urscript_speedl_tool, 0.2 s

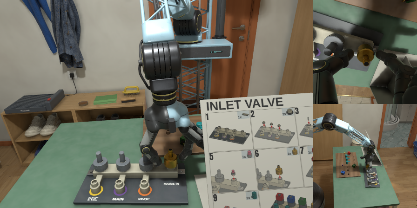R 17 385 475, 4 100 1, 98 -4 20, 49, tips 0 -37 175, 30 125 157, 0 35 178, -30 121 160. Base. Camera 458, -2 42 91, 100 6 0

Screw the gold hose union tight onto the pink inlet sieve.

speedl(in_tool([0.001, 0.002, 0.001, 0.00, 0.00, 0.00]), a=5)
rq_move(175)
set_thumb([0.000, 0.005, 0.000])
set_index([0.000, 0.000, 0.000])
set_middle([0.000, -0.009, 0.000])
set_ring([0.000, 0.000, 0.000])
set_base([0.000, 0.000, 0.00])
